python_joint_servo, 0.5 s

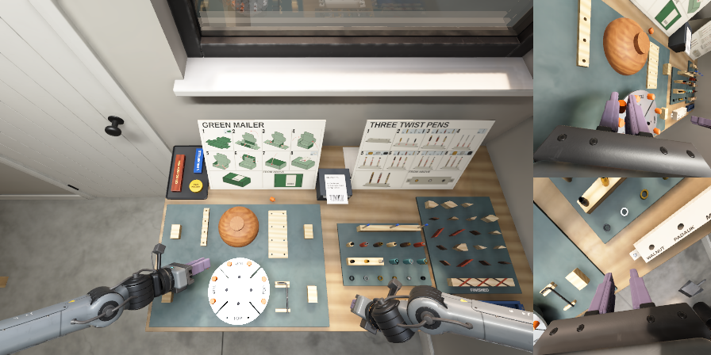R joints 26 69 -98 126 -31 -52 -35, 121 -280 980, 0 0 -100, -46 -89 0, 27. L joints 13 67 -86 108 8 -3 -89, 247 202 969, 36 -61 -70, -12 -78 62, 16. Torso joints 786. Base. Head 0 69. Camera 216 0 1813, 36 0 -93, 0 -100 0
right.servo_j([0.458, 1.212, -1.712, 2.202, -0.538, -0.899, -0.607])
right.gripper.move(0.027)
left.servo_j([0.221, 1.165, -1.506, 1.891, 0.132, -0.052, -1.546])
left.gripper.move(0.016)
torso.move(0.786)
base.move(0.000, 0.000, 0.000)
head.move(0.001, 1.200)

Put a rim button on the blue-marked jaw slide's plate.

right.servo_j([0.458, 1.212, -1.712, 2.202, -0.537, -0.900, -0.607])
left.servo_j([-0.063, 1.054, -1.712, 1.833, 0.759, 0.347, -2.509])
left.gripper.move(0.000)
